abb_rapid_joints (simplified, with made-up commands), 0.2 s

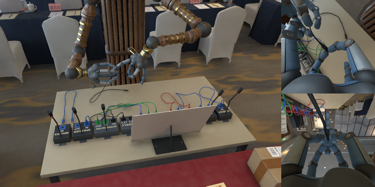R joints 98 21 -92 104 105 -92 -123, 515 -150 208, 0 99 -12, -70 9 70, 38, tips 0 -29 179, 29 0 179, 0 29 179, -28 0 178. L joints 45 66 -104 121 70 -57 76, 517 -58 179, 0 -57 -82, -100 0 0, 5, tips 0 13 162, 114 0 178, 0 -12 162, -114 0 178. Torso joints 384. Base. Camera 1768 -221 965, -79 15 -60, 19 98 0
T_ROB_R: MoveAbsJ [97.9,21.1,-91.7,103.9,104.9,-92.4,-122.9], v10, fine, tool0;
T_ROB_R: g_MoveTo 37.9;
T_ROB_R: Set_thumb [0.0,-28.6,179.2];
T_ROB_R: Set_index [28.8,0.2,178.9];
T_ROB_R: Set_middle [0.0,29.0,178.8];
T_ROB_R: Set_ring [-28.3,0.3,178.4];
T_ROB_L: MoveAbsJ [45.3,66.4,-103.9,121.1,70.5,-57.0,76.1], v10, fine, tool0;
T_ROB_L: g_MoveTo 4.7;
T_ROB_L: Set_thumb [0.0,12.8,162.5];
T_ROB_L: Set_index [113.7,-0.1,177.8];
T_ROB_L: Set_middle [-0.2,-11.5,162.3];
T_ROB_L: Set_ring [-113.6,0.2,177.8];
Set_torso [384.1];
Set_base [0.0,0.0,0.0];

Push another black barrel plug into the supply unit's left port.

T_ROB_R: g_MoveTo 37.6;
T_ROB_R: Set_index [28.5,0.2,178.8];
T_ROB_R: Set_middle [0.0,29.3,179.1];
T_ROB_R: Set_ring [-28.4,0.3,178.3];
T_ROB_L: MoveAbsJ [45.3,66.3,-104.0,121.2,70.3,-57.0,76.2], v10, fine, tool0;
T_ROB_L: g_MoveTo 0.0;
T_ROB_L: Set_thumb [0.0,5.2,156.9];
T_ROB_L: Set_index [114.1,-0.1,177.9];
T_ROB_L: Set_middle [0.5,0.4,153.1];
T_ROB_L: Set_ring [-114.0,0.2,177.9];
Set_base [0.0,-0.1,0.0];
